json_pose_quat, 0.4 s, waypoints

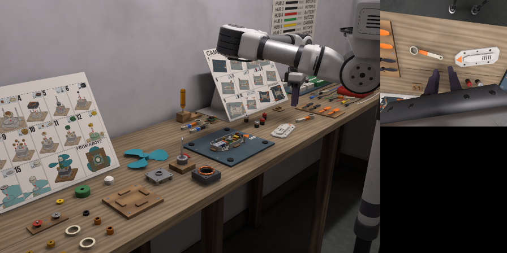R 547 -238 84, -1 1 -100, -32 95 1, 22. Base. Camera -108 996 504, 66 -66 -36, -71 -70 0
{"arm": {"position": [0.547, -0.238, 0.084], "rotation": [0.003, 0.164, -0.986, -0.004], "gripper": 0.022}, "base": [0.000, 0.000, 0.000]}

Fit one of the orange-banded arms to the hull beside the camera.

{"arm": {"position": [0.547, -0.239, 0.084]}, "base": [-0.004, -0.078, 0.000]}
